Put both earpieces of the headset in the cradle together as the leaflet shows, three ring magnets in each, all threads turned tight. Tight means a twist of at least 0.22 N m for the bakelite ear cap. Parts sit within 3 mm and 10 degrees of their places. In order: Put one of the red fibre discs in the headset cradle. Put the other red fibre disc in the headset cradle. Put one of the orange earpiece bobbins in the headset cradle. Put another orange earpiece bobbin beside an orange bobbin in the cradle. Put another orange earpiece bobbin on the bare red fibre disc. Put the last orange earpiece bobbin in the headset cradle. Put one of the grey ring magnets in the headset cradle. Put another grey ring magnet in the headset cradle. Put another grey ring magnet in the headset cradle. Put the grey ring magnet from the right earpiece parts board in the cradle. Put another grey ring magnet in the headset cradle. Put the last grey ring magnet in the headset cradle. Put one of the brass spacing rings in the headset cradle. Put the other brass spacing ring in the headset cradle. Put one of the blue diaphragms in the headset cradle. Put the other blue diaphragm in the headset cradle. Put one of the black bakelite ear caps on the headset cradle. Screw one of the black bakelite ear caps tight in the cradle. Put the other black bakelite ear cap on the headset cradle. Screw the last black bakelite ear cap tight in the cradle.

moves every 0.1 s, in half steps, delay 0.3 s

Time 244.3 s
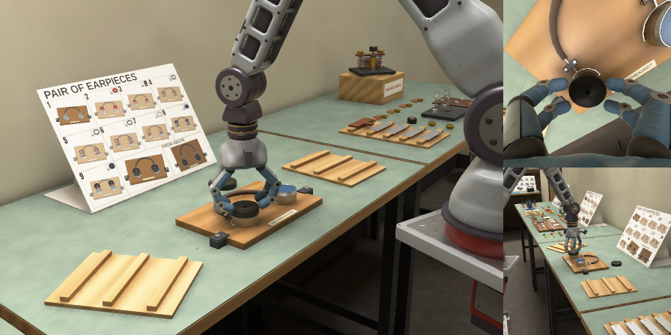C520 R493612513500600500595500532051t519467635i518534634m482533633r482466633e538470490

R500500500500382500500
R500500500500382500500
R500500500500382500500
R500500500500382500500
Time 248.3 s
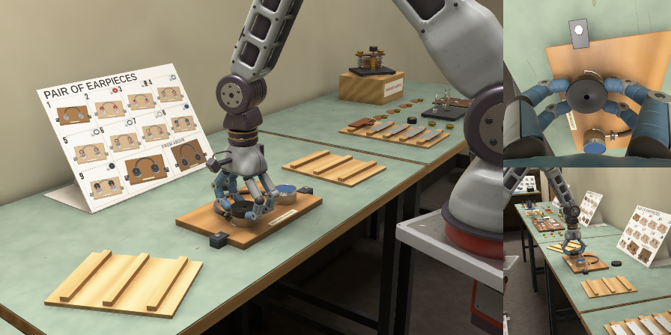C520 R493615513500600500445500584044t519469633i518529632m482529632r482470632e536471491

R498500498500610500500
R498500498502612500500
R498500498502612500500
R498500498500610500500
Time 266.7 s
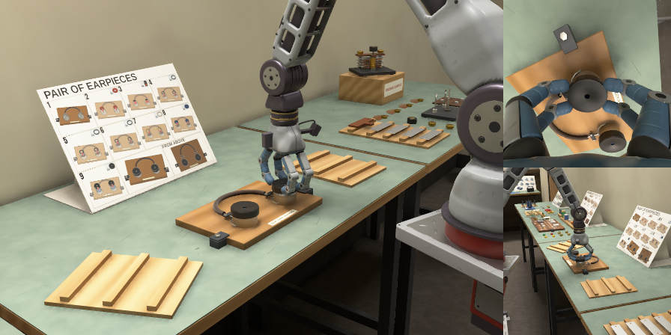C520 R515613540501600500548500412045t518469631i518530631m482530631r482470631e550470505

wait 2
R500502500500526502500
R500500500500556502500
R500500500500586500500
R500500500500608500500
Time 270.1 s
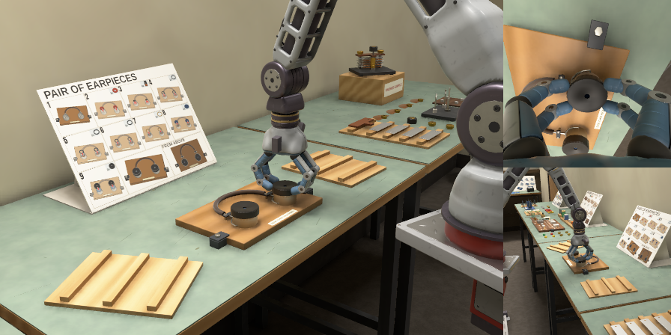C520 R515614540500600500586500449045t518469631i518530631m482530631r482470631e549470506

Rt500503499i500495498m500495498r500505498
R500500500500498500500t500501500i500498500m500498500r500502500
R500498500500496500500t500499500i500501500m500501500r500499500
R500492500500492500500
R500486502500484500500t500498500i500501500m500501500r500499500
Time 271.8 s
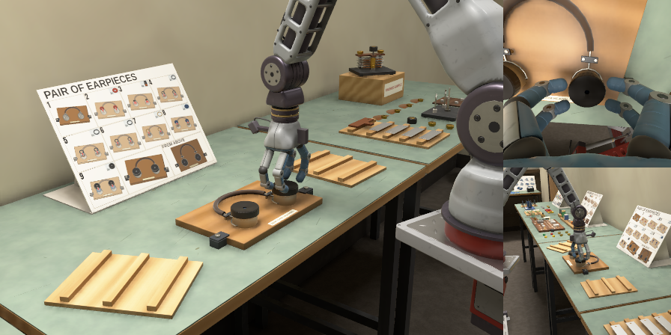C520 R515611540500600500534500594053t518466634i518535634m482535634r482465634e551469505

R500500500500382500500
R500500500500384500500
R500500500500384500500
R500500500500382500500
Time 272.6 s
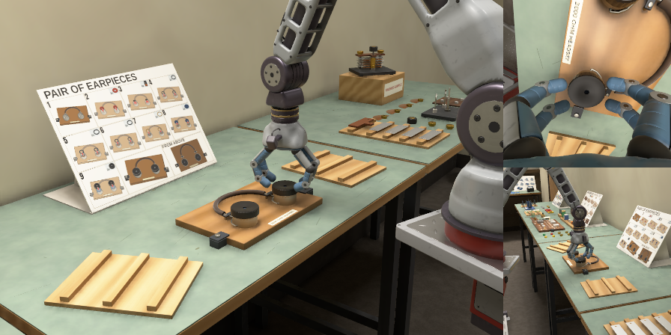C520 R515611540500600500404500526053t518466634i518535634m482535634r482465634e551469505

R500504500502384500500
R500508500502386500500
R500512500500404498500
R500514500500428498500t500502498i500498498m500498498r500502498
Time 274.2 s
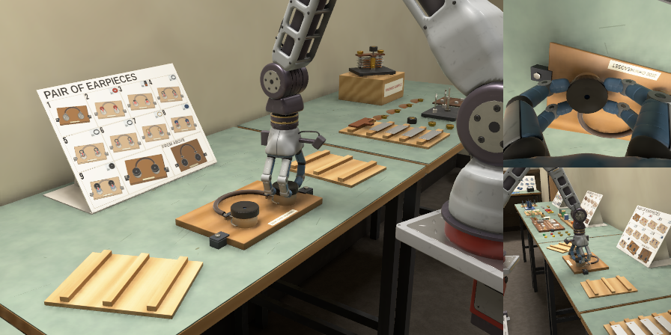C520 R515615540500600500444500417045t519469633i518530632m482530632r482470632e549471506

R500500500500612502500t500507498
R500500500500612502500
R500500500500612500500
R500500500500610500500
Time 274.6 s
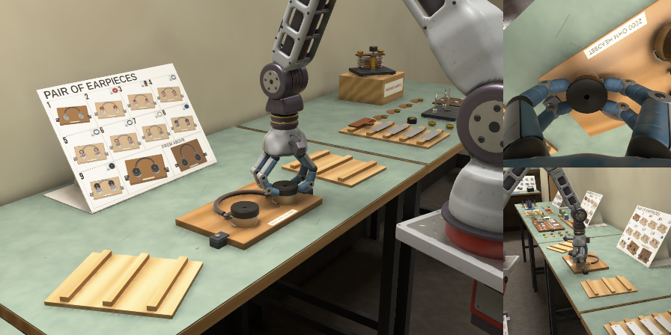C520 R515615540500600500401500484045t519469633i518530632m482529632r482470632e549471506

R500500500500610500500
R500500500500612502500
R498500500500612502500
R498500500500610500500
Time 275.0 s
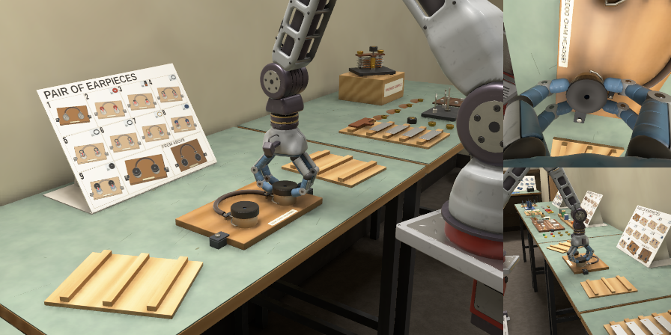C520 R515615540501600500422500562045t519469633i518530632m482529632r482470632e549471506

R498500500500610500500
R498500500502610500500
R498500500502612500500
R498500500500612502500
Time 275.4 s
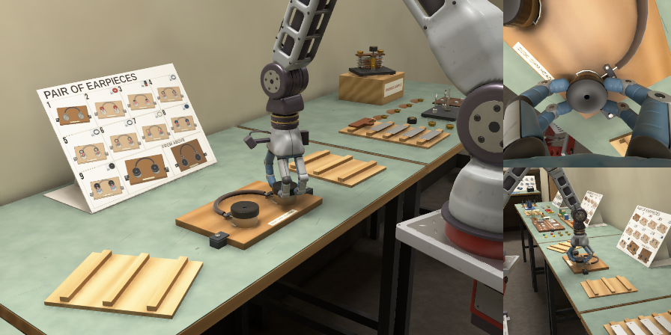C520 R515615540500600499493501600045t519469633i518530632m482529632r482470632e549471507

R498500500500610502500
R498500500502610500500
R498500500502610500500
R498500500500612500500
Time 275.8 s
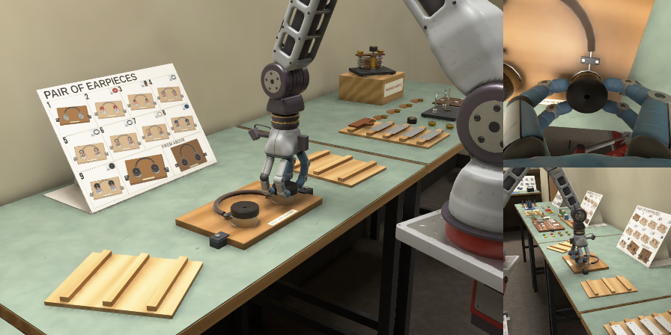C520 R515615540500600499561501579045t519469633i518530632m482529632r482470632e549471507

R498500502500612500500
R498500502500608500500
R498500500500588500500
R500500500500564500500
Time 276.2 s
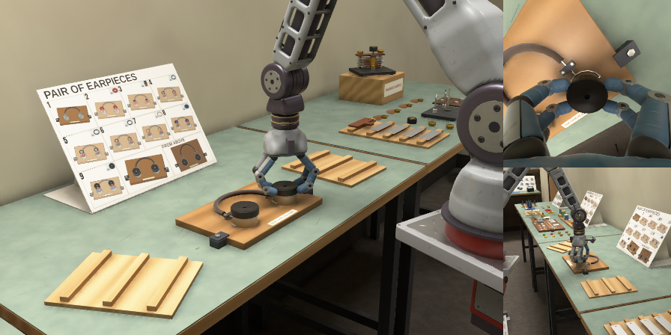C520 R515615540500600500600500497045t519470633i518530632m482530632r482471632e549471506

R500500502500536500500
hold
hold
Rt500505498i500492498m500492498r500509497
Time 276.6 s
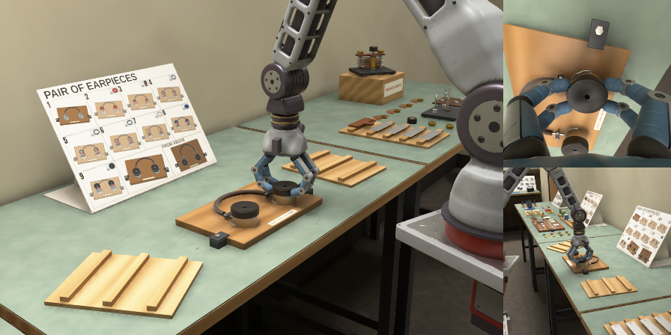C520 R515615540500600500587500451045t519469633i518530632m482530632r482471632e549471506

R500496500500494500500t500502499i500497499m500497499r500503499
R500490500500490500500t500500501i500500501m500500501r500499500
R500484500500484500500t500499500i500501501m500501501
R500482502500464500500t500499501i500501502m500501502r500499500
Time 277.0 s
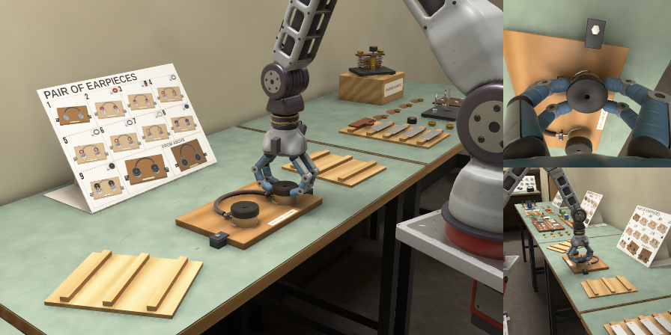C520 R515615540500600500586500449045t519470633i518530632m482530632r482471632e549471506

R500488502500442500500t500499502i500501503m500501503r500499500
R500494500500416500500t500499502i500501502m500501502
R500498498500394500500t500499501i500501500m500501500r500497500
R500500500500384500500t500498499i500501498m500501498r500496502
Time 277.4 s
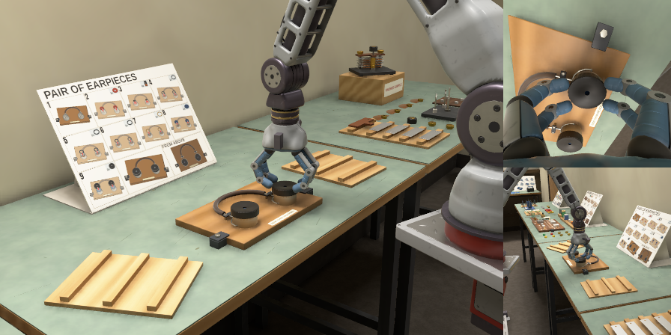C520 R515612540500600500595500468047t519469633i518532634m482531634r482469632e550469505

R500502500500382500500t500498499m500502498
R500502500500382500500i500502499m500502499
R500500500500382500500m500502500
R500500500500382500500
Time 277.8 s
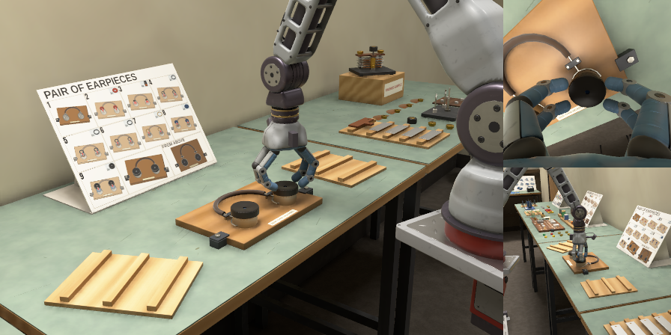C520 R515611540500600500584500554050t519466634i518533634m482532634r482466634e551469505

R500500500500382500500
R500500500500384500500
R500500500500384500500r500501500
R500500500500382500500
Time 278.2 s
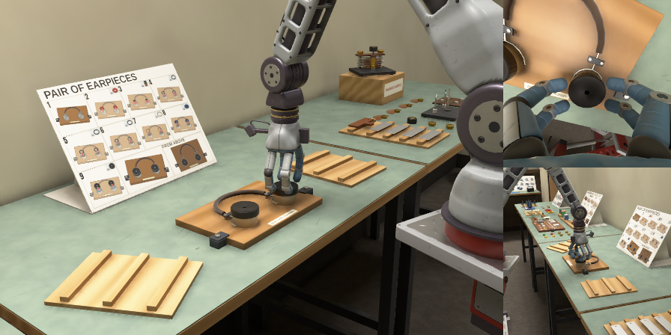C520 R515612540500600500522500598053t519466634i518534634m482534634r482465634e550469505

R500500500500382500500
R500500500500382500500
R500500500500382500500
R500500500500382500500
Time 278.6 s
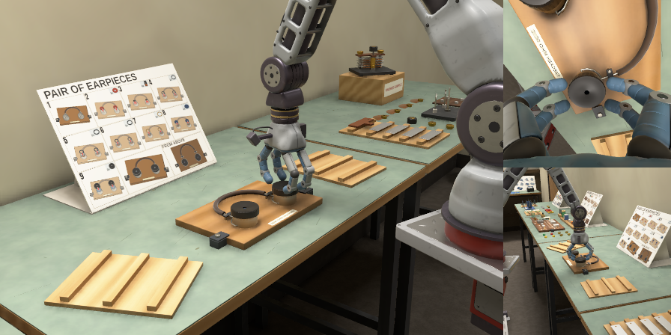C520 R515612540500600500431500572053t519466634i518534634m482534634r482466634e550469505

R500500500500384500500
R500500500500384500500
R500500500500382500500
R500504500500382498500
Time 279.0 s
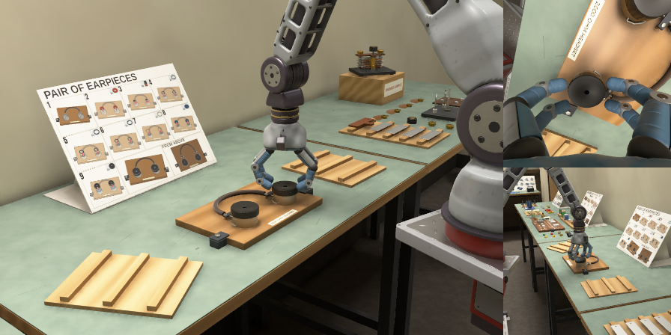C520 R515612540500600500400500503053t519466634i518534634m482534634r482466634e551469505

R500508500500386498500
R500512500500404500500
R500514500500428500500t500502498i500499498m500499498r500501498
R500512500500456500500t500502499i500497499m500497499r500503499
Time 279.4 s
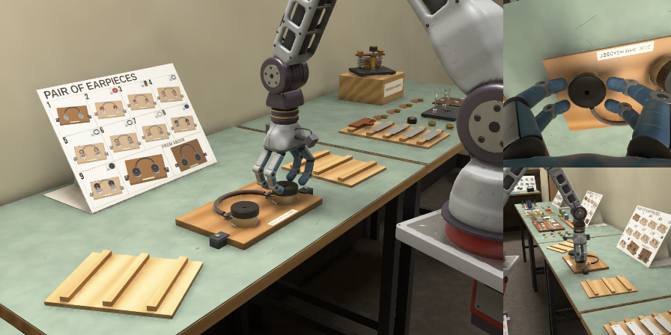C520 R515612540500600500441500419053t519466634i518534634m482534634r482466634e550470505

R500506500500476500500t500504498i500493498m500493498r500507498
R500502500500488500500t500502498i500498498m500498498r500502498
R500502500500494500500t500503498i500501500m500502500r500503498
R500500500t500500501i500498500m500499500r500501500
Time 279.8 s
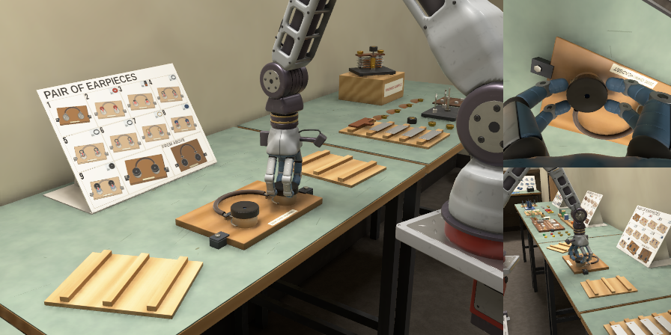C520 R515615540500600500474500403049t519468633i518533633m482533633r482467633e549471506

R500500500500504500500t500503500i500492498m500493498r500507498
R500500500500526500500t500507499i500486496m500486496r500512497
R500500500500552500500m500488496
R500498500500580500500
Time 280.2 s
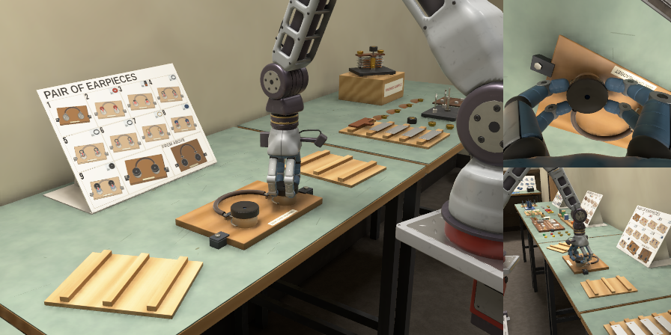C520 R515615540500600500477500403046t519469632i518531632m482531632r482470632e549471507

R500498500500600500500
R500500500500608500500
R500500500500610500500
R500500500500612502500
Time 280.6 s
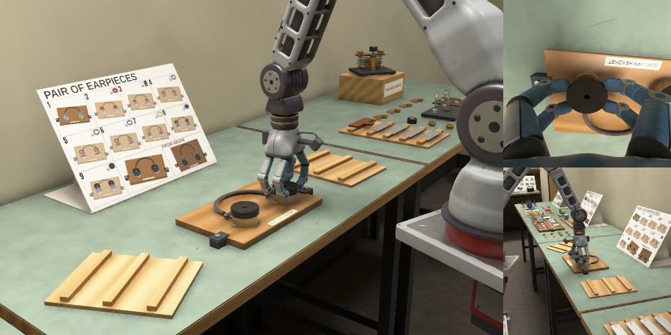C520 R515615540500600500430500429045t519469633i518530632m482529632r482470632e549471506

R500500500500612502500
R500500500500612500500
R500500500500610500500
R500500500500610500500
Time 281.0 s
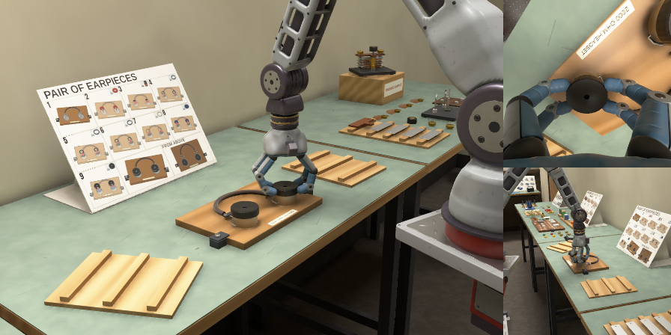C520 R515615540500600500400500504045t519469633i518530632m482529632r482470632e549471507

R500500500500612500500
R500500500502612500500
R500500500502610500500
R498500500500610502500
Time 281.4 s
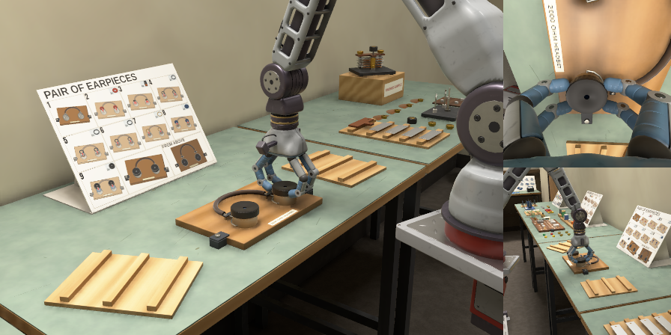C520 R515615540500600499428501569045t519469633i518530632m482529632r482470632e549471507

R498500500500612502500
R498500500502612500500
R498500500502610500500
R498500500500610500500
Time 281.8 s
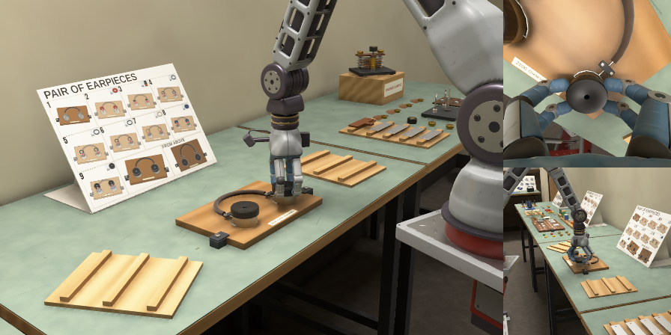C520 R515615540500600499513501599045t519469633i518530632m482529632r482470632e549471507

R498500500500610500500
R498500500502610500500
R498500500502612500500
R498500500500612500500
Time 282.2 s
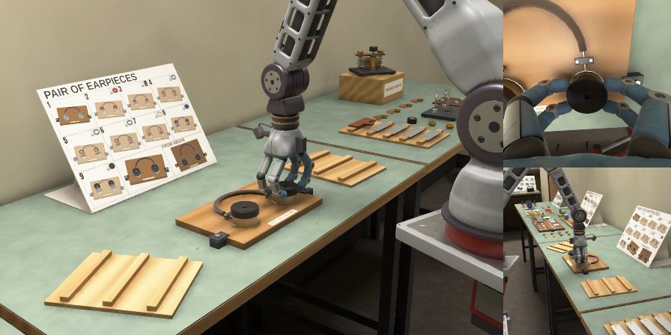C520 R515615540500600499582501557045t519469633i518530632m482529632r482470632e549471507

R498500500500608500500
R498500502500590500500
R498500502500566500500
R498500502500536500500
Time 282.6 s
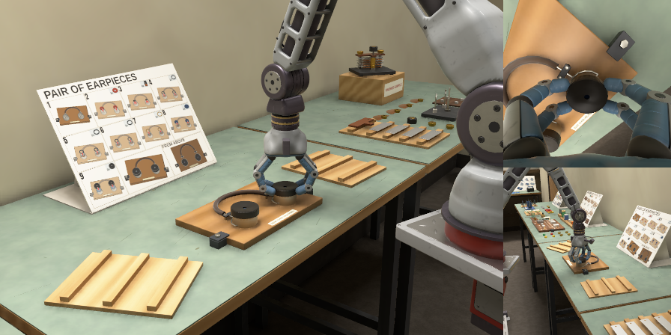C520 R515615540500600500598500479045t519469633i518530632m482529632r482470632e549471506

R498500500500512500500
hold
hold
R498498502t500504499i500494499m500495499r500506499
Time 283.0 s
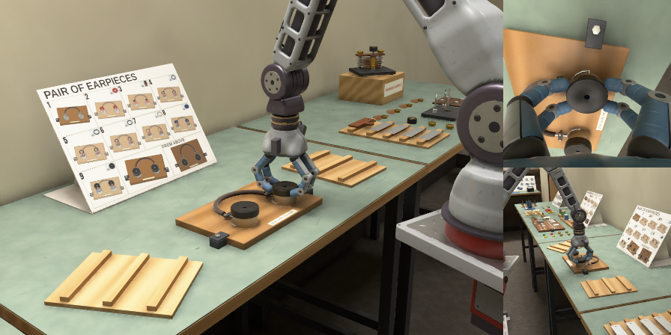C520 R515615540500600500586500449045t519470633i518530632m482529632r482470632e549471506

R500496502500496500500t499500500i500499500m500499500r500501500
R500490502500490500500t500499501i500500501m500501500r500499501
R500484500500482500500i500501502r500499502
R500484500500466500500t500499501i500501502m500501499r500499502
R500490500500446498500i500501502r500499502
R498494500500422500500t500499500i500501500m500503500r500499500
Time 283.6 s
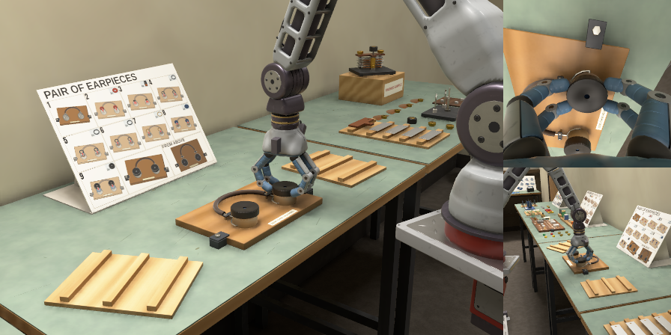C520 R515614540500600500588500453046t518469633i518531633m482531632r482469633e550470506

R500498500500402500500t500498500i500502499m500504503r500498499
R502500500500392500500i500502499
R500500500500390500500
R500500500500390500500t500499500r500499500
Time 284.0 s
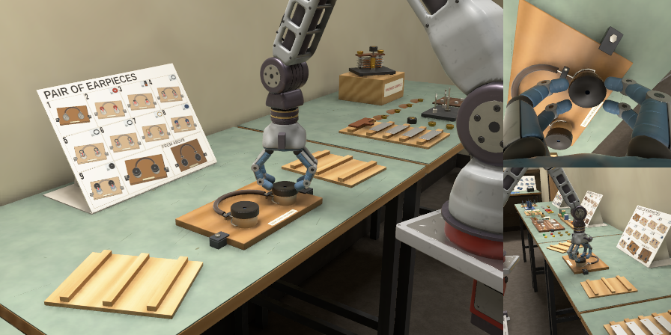C520 R515612540500600500600500499048t519468634i518532635m482532632r482468635e550469505

R500500500500390500500i500501500m500500499r500499500
R500500500500392500500
R500500500500392500500
R500500500500390500500
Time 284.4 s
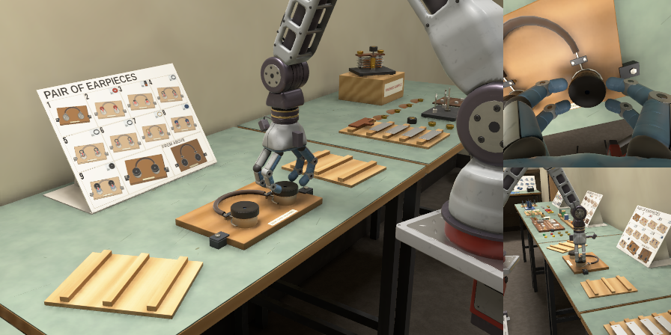C520 R515612540500600500576500565052t519466634i518534634m482535635r482467634e550469505

R500500500500390500500
R500500500500392498500
R500500500500392498500
R500500500500390500500
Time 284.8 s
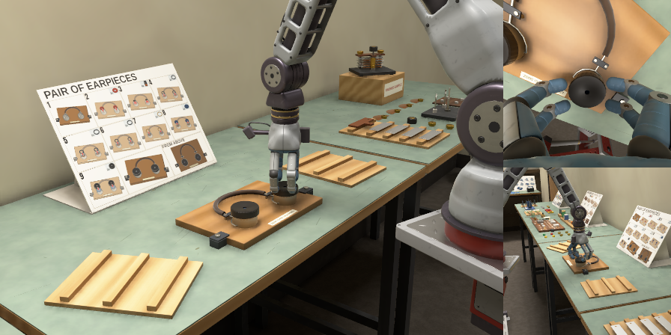C520 R515612540500600500504500600053t519466634i518534634m482535634r482466634e551469505

R500500500500390500500
R500500500500390500500
R500500500500390500500
R500504500500392500500
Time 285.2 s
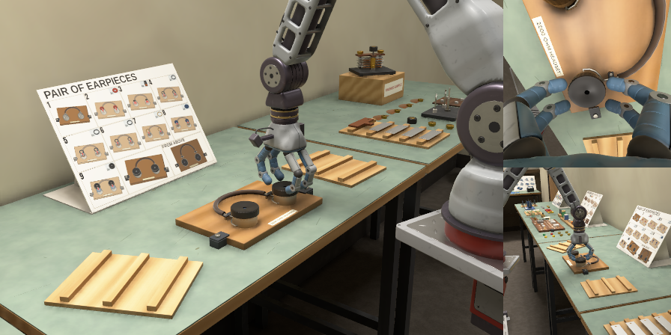C520 R515612540500600500423500564053t519466634i518534634m482535634r482466634e550469505

R500508500500394500500
R500512500500412498500
R500514500500434498500t500502498i500498498m500498498r500501498
R498512500500458500500t500503499i500497499m500496499r500503499
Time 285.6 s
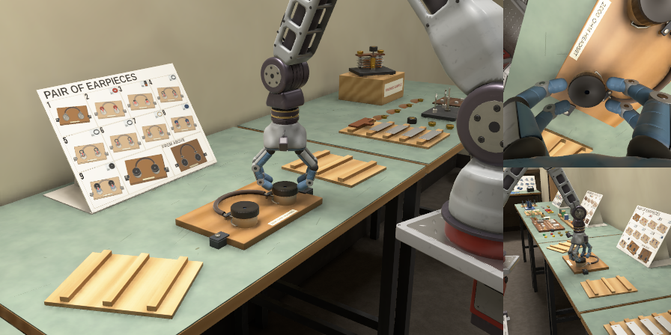C520 R515612540500600500401500488053t519466634i518534634m482535634r482466634e550469505

R500508500500476500500t500501498i500499498m500498498r500501498
R500504500500488500500t500503498i500497498m500496498r500503498
R500500500500494500500t500498501i500496498m500496498r500504498
Rt500499501i500501500m500501500r500499500
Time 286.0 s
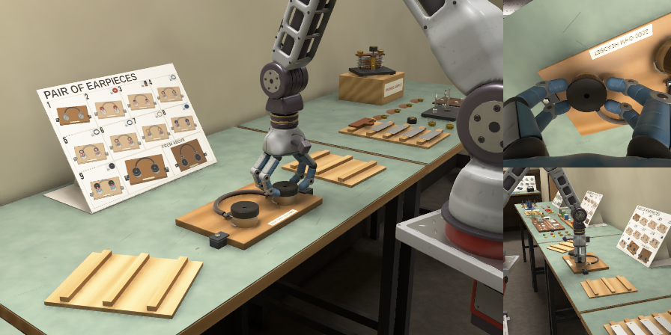C520 R515615540500600500415500447049t519468633i518532633m482533632r482467633e549471506

R500500500500504500500t500502500i500496499m500496499r500504499
R500500500500524500500t500507498i500491497m500491497r500510497
R500500500500548500500t500509498i500487496m500487496r500514496
R500500500500574500500t500508498
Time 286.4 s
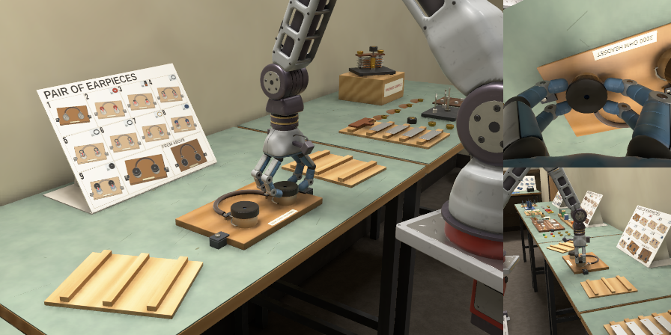C520 R515615540500600500418500443049t519467633i518531631m482531631r482469631e549471506

R500500500500592500500r500512496
R500500500500600500500
R500500500500604502500
R500500500500604502500
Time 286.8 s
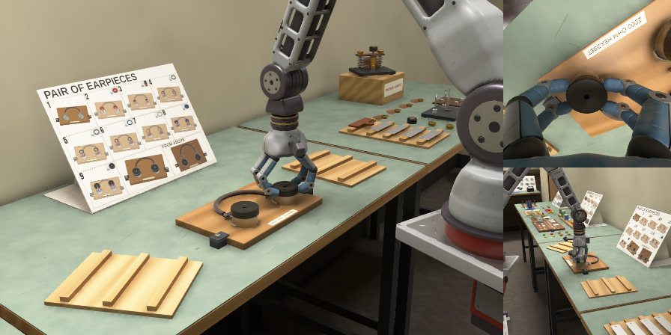C520 R515615540500600500404500474044t519469632i518529631m482529631r482470631e549471507

R500500500500602500500
R500500500500602500500
R500500500500604500500
R500500500500604500500
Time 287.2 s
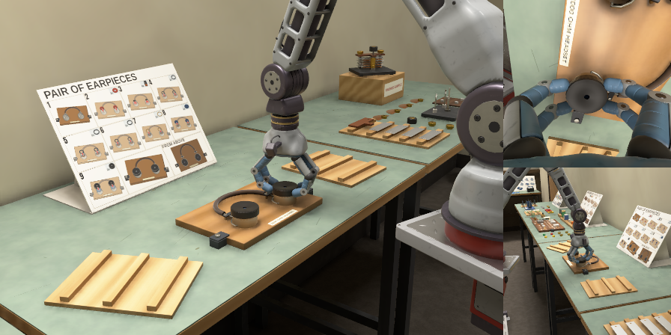C520 R515615540500600500417500556044t519469632i518529631m482529631r482470631e549471507

R498500500500602500500
R498500500502602500500
R498500500502602500500
R498500500500590500500
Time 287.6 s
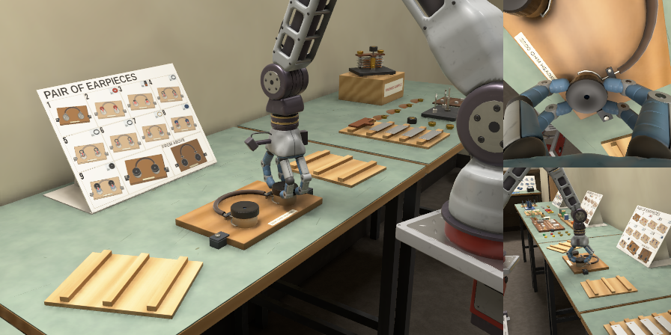C520 R515615540500600500470501595044t519469632i518529631m482529631r482470631e549471507

R498500500500576502500
R498500500500560500500
R498500500500548500500
R498500500500544500500
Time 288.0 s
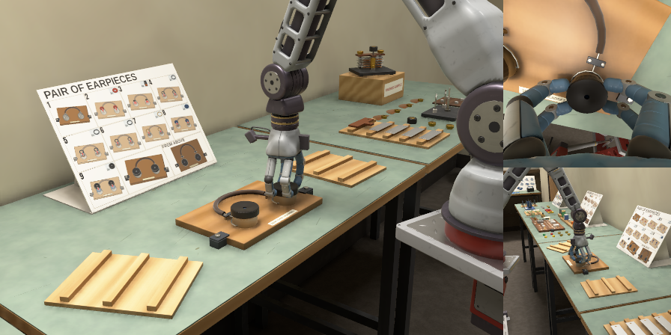C520 R515615540500600499547500588044t519469632i518530631m482529631r482470631e549471507

R498500500502542500500
R498500500502542500500
R498500500500542500500
R498500500500542500500
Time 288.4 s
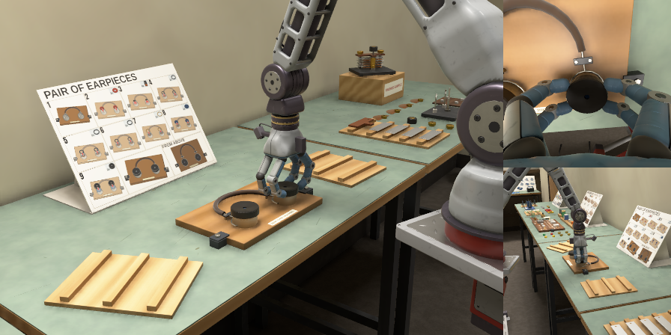C520 R515615540500600500576500565044t519469632i518530631m482529631r482470631e549471507

R498500500500542500500
R498500500500542500500
R498500502500540500500
R498500500500526500500
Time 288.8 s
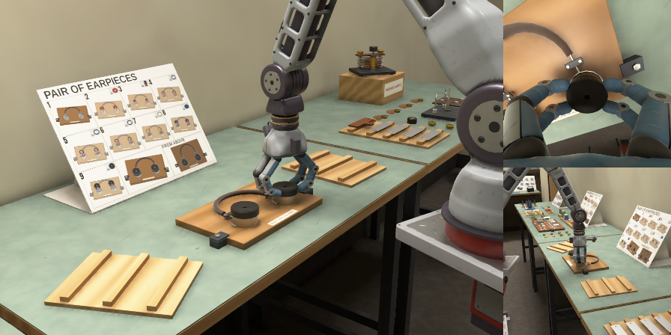C520 R515615540500600500591500542044t519470632i518530631m482529631r482470631e549471507

hold
hold
Rt500505498i500491497m500491497r500508497
R498498502t500502499i500497499m500497499r500503499
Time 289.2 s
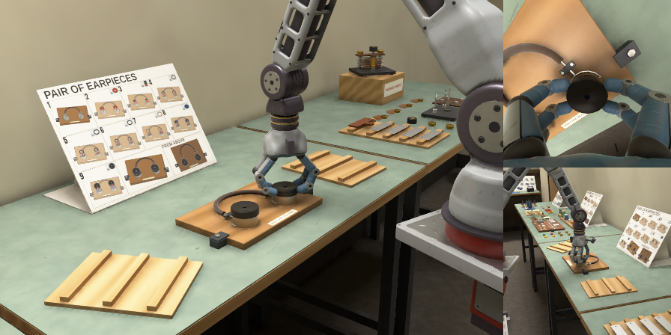C520 R515615540500600500598500517044t519470632i518530631m482530631r482471631e549471507

R498496502t500500501i500501500m500500501r500499500
R498494500t500499501m500501500
R500492500t500498502i500501500r500499500
R500488500t500498503i500501500m500501499r500499500
R500484500t500496505i500503501m500503501r500497501
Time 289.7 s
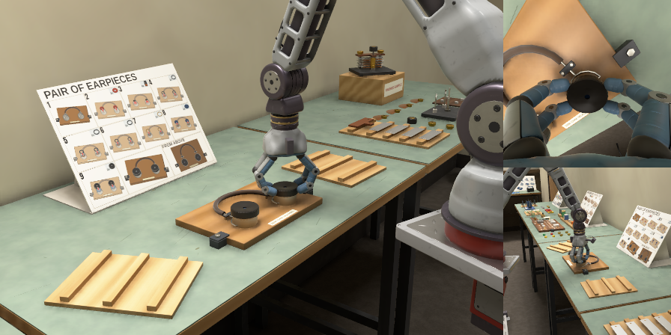C520 R515615540500600500599500517046t519469633i518531632m482531632r482470631e549471506

R500482500t500499502i500504502m500504502r500496502
R500488500t500499499i500504504m500504504r500495504
Rr500497503
Rt500499499
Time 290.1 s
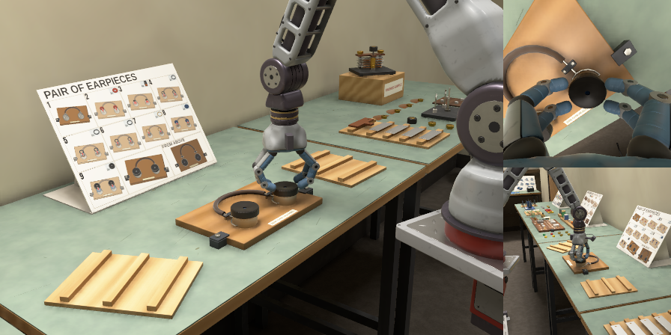C520 R515612540500600500599500517051t519466637i518533632m482533632r482468632e550469505

hold
Rt500498501i500500501m500500501r500500501
R500492500t500495506i500504506m500504506r500496506
R500478500t500492510i500507510m500506510r500494510
R498450496t500490509i500509509m500508509r500492509
